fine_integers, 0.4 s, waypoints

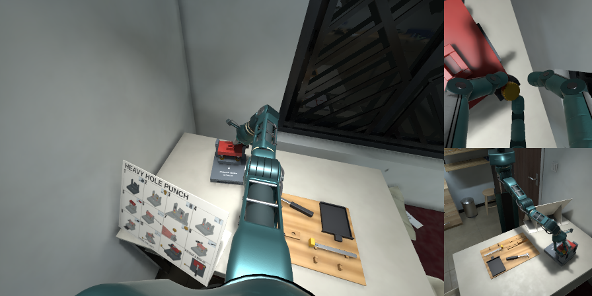R 685 311 155, 48 29 -83, 80 -53 28, 32, tips 0 -24 152, 21 12 152, -22 13 153. Base. Head 34 46. Camera 98 45 742, 58 39 -71, 56 -83 0
68477,31056,15522,-25814,-15201,-9241,3218,0,-2430,15221,2062,1191,15211,-2169,1252,15289,0,0,0,5960,7944

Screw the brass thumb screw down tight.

68363,31020,15606,-25796,-15291,-9098,3228,0,-2478,15145,2140,1247,15242,-2158,1246,15293,0,0,-1,5957,7944
